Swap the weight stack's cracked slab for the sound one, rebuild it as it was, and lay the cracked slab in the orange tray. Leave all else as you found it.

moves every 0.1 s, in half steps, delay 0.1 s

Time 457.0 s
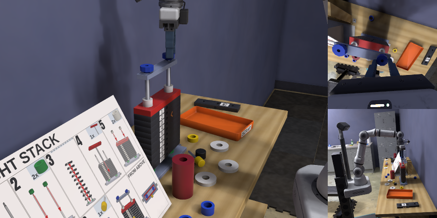C523 R502562490500600501495499600032e584497445

R498500492499380498500
R499498489497376499500
R501498488497376499500
R502496486496376497500
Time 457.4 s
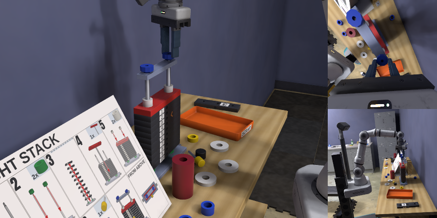C523 R502562491499600502424498565032e584497445

R503494485496376497500
R505494484498376496500
R509494482498376496500
R511494481497376495500
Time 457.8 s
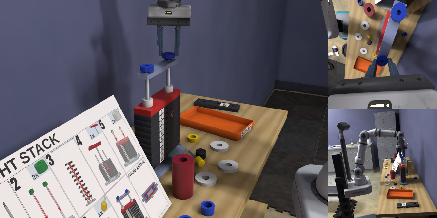C523 R500562491498600503401499487031e584497445

R513496482495378494500
R514496484496378493500
R517496485496376493500
R518496486499376494500
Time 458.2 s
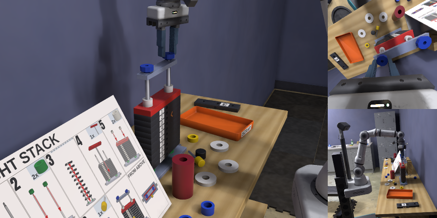C523 R500562491497600501443500418031e584497445

R519496488498378492500
R520496490501378493500
R520496492501378493500
R521496494501378493500
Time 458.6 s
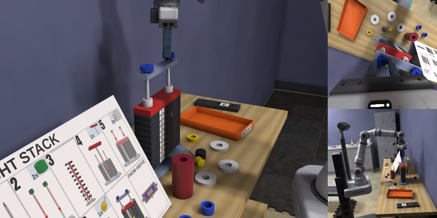C523 R499562490497600500523501403031e584497445

R521496496501378493500
R521496496502378495500
R520496499502378495500
R518496500502378495500
